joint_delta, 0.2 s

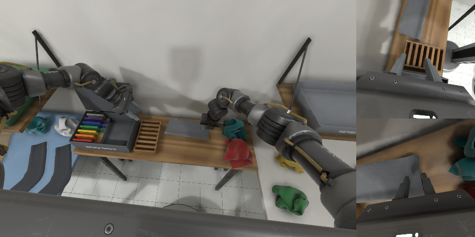R joints 59 6 -78 41 -63 -24 118, 602 -113 28, 9 7 -99, -6 -100 -7, 32. L joints 79 42 -109 76 -41 26 40, 572 254 160, 0 -58 -82, -100 0 0, 50. Torso joints 893. Base. Head 6 54. Camera 122 7 779, 58 6 -81, 10 -99 0

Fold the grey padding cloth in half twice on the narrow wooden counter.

R505473499428501529472500 B500500500
